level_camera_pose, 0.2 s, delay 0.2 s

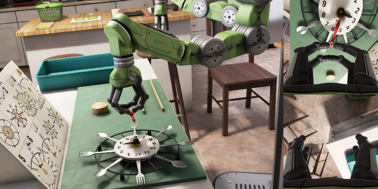R 83 378 1884, 0 100 0, -23 0 -97, 126, tips 18 -74 147, 18 74 147, -18 74 147, -18 -74 147. L -74 430 949, 0 100 0, -89 0 -46, 7, tips 18 13 131, 18 -10 132, -18 -6 129, -18 6 129. Base. Camera 1362, -3 37 93, 100 8 0
R521594721500600500477500403126t500500500i500500500m500500500r500500500 L481608487500600500411500454007t500500500i500500500m500500500r500500500 B500500500

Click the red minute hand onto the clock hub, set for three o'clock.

L484613469500600500406500466000t500493496i500512493m500508496r500492496
